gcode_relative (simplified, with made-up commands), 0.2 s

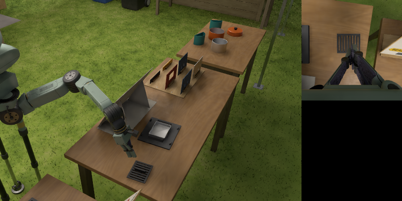R 897 17 133, 37 -2 -93, -4 -100 0, 0. Base. Camera 1259 -869 1183, -24 76 -60, 95 32 3

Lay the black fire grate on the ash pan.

G91 G1 X8.9 Y6.1 Z3.0 A0.0 B1.8 C0.0 S40.0
